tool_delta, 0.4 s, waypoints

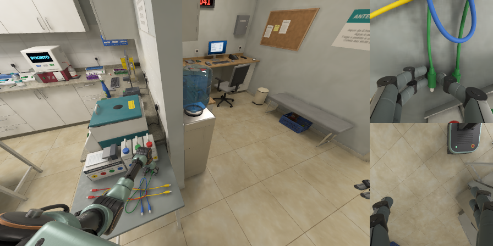R 559 354 120, 0 100 0, -97 0 26, 126, tips 0 -75 146, 12 74 147, -12 74 147. L -231 818 444, 2 100 6, -97 0 23, 14, tips 0 16 145, 12 -16 146, -12 -13 147. Base. Head 15 40. Camera 1655, 0 64 77, 100 0 0

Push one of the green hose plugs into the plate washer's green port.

R499501499500500500500 L502500507500502500497t500501500i500505501m500501499 B500500500 E496501
